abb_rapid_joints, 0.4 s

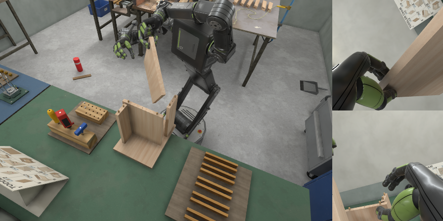R joints 40 46 -25 125 64 -35 61, 477 -71 1208, 16 93 -34, 88 2 47, 40, tips 15 19 124, 24 74 125, 6 74 125, -11 40 66, -21 39 59. L joints 145 9 -105 108 68 -105 28, 450 82 1340, 44 87 -23, -89 46 1, 11, tips 16 -32 124, 25 -58 125, 6 -58 125, -11 -43 56, -22 -42 51. Torso joints 454. Base. Camera 908 653 1778, -46 -44 -77, -74 67 6
T_ROB_R: MoveAbsJ [39.5,45.6,-25.1,124.6,64.0,-35.3,60.8], vmax, fine, tool0;
T_ROB_R: g_MoveTo 40.0;
T_ROB_R: Set_thumb [15.3,19.2,123.9];
T_ROB_R: Set_index [23.9,74.2,125.1];
T_ROB_R: Set_middle [6.5,74.2,124.8];
T_ROB_R: Set_ring [-10.5,39.9,66.1];
T_ROB_R: Set_little [-21.2,39.4,59.3];
T_ROB_L: MoveAbsJ [144.9,8.9,-104.7,108.2,68.4,-104.8,27.7], vmax, fine, tool0;
T_ROB_L: g_MoveTo 11.0;
T_ROB_L: Set_thumb [15.8,-32.1,124.0];
T_ROB_L: Set_index [25.0,-58.0,125.4];
T_ROB_L: Set_middle [6.0,-58.3,125.1];
T_ROB_L: Set_ring [-10.6,-43.0,55.5];
T_ROB_L: Set_little [-22.3,-42.0,50.6];
Set_torso [453.6];
Set_base [0.0,0.0,0.0];

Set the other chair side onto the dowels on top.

T_ROB_R: MoveAbsJ [15.7,42.1,-23.4,124.3,59.4,-13.5,58.8], vmax, fine, tool0;
T_ROB_R: g_MoveTo 41.7;
T_ROB_R: Set_thumb [15.4,18.1,124.0];
T_ROB_R: Set_index [24.1,75.0,125.2];
T_ROB_R: Set_middle [6.5,75.1,124.7];
T_ROB_R: Set_ring [-9.5,39.9,66.1];
T_ROB_R: Set_little [-20.6,39.5,59.1];
T_ROB_L: MoveAbsJ [144.9,8.8,-104.6,108.0,68.4,-104.9,27.4], vmax, fine, tool0;
T_ROB_L: g_MoveTo 0.0;
T_ROB_L: Set_thumb [18.4,-79.0,95.8];
T_ROB_L: Set_index [18.6,-32.2,111.6];
T_ROB_L: Set_middle [4.6,-33.6,109.5];
T_ROB_L: Set_ring [-10.8,-43.2,55.2];
T_ROB_L: Set_little [-21.9,-42.0,50.6];
Set_base [-0.1,0.0,0.0];
